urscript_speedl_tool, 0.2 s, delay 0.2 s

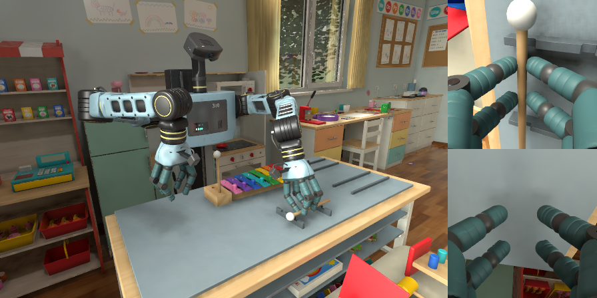R -136 264 568, -9 99 10, -71 0 -70, 25, tips 19 -20 131, 19 21 131, -19 21 131, -19 -20 131. L 209 342 592, 18 94 -30, -48 35 80, 5, tips 19 10 131, 19 -11 131, -19 -11 131, -19 11 131. Base. Camera 390, -1 27 96, 100 4 0

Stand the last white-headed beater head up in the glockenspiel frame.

speedl(in_tool([0.000, 0.000, 0.000, 0.00, 0.00, 0.00]), a=5) # right
rq_move(199) # right
set_thumb([0.000, 0.000, 0.000]) # right
set_index([0.000, 0.000, 0.000]) # right
set_middle([0.000, 0.000, 0.000]) # right
set_ring([0.000, 0.000, 0.000]) # right
speedl(in_tool([0.000, 0.000, 0.000, 0.00, 0.00, 0.00]), a=5) # left
rq_move(255) # left
set_thumb([0.000, 0.000, 0.000]) # left
set_index([0.000, 0.000, 0.000]) # left
set_middle([0.000, 0.000, 0.000]) # left
set_ring([0.000, 0.000, 0.000]) # left
set_base([0.000, 0.000, 0.00])
